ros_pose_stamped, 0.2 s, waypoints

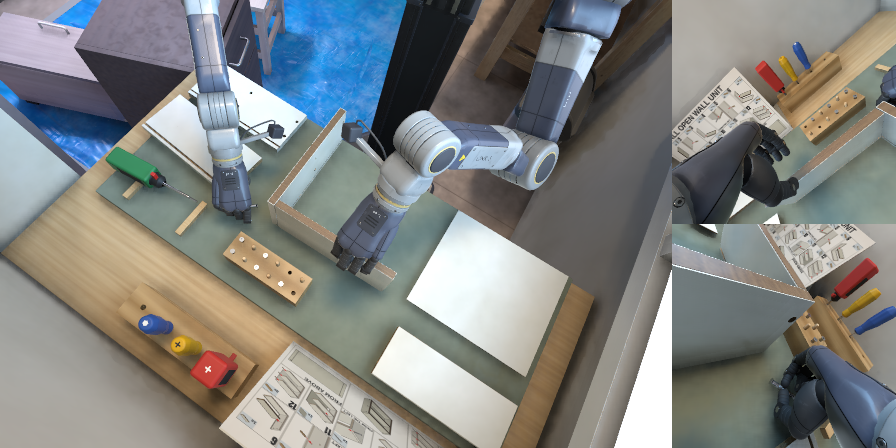R 505 -223 26, 0 0 -100, 87 50 0, 0, tips 17 37 106, 20 53 108, 6 44 66, -10 40 59, -21 40 53. L 540 31 196, -5 2 -100, -96 27 6, 33, tips 15 -23 124, 21 -71 125, 4 -71 125, -13 -71 122, -27 -74 109. Base. Camera 762 39 840, -35 -7 -93, -38 92 7
right_pose: {position: {x: 0.5051, y: -0.2234, z: 0.0263}, orientation: {x: 0.499, y: 0.866, z: 0.000, w: 0.002}}
right_gripper: {position: 0.0000}
right_thumb: {thumb_x: 0.0172, thumb_y: 0.0365, thumb_z: 0.1057}
right_index: {index_x: 0.0197, index_y: 0.0531, index_z: 0.1075}
right_middle: {middle_x: 0.0064, middle_y: 0.0441, middle_z: 0.0658}
right_ring: {ring_x: -0.0097, ring_y: 0.0402, ring_z: 0.0589}
right_little: {little_x: -0.0213, little_y: 0.0399, little_z: 0.0532}
left_pose: {position: {x: 0.5402, y: 0.0312, z: 0.1958}, orientation: {x: 0.604, y: -0.796, z: -0.023, w: 0.017}}
left_gripper: {position: 0.0332}
left_thumb: {thumb_x: 0.0155, thumb_y: -0.0228, thumb_z: 0.1241}
left_index: {index_x: 0.0210, index_y: -0.0711, index_z: 0.1253}
left_middle: {middle_x: 0.0039, middle_y: -0.0709, middle_z: 0.1254}
left_ring: {ring_x: -0.0128, ring_y: -0.0709, ring_z: 0.1215}
left_little: {little_x: -0.0272, little_y: -0.0736, little_z: 0.1091}
base: {forward: 0.0000, left: 0.0000, turn_left: 0.000}

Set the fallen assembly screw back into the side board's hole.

right_pose: {position: {x: 0.5050, y: -0.2221, z: 0.0302}, orientation: {x: 0.463, y: 0.887, z: 0.000, w: 0.000}}
right_thumb: {thumb_x: 0.0186, thumb_y: 0.0404, thumb_z: 0.1046}
right_index: {index_x: 0.0195, index_y: 0.0510, index_z: 0.1062}
right_middle: {middle_x: 0.0064, middle_y: 0.0441, middle_z: 0.0652}
right_ring: {ring_x: -0.0099, ring_y: 0.0404, ring_z: 0.0591}
right_little: {little_x: -0.0212, little_y: 0.0408, little_z: 0.0527}
left_pose: {position: {x: 0.5402, y: 0.0311, z: 0.1959}, orientation: {x: 0.604, y: -0.796, z: -0.023, w: 0.017}}
left_gripper: {position: 0.0335}
left_thumb: {thumb_x: 0.0155, thumb_y: -0.0226, thumb_z: 0.1241}
left_index: {index_x: 0.0210, index_y: -0.0713, index_z: 0.1253}
left_middle: {middle_x: 0.0041, middle_y: -0.0703, middle_z: 0.1256}
left_little: {little_x: -0.0277, little_y: -0.0732, little_z: 0.1093}
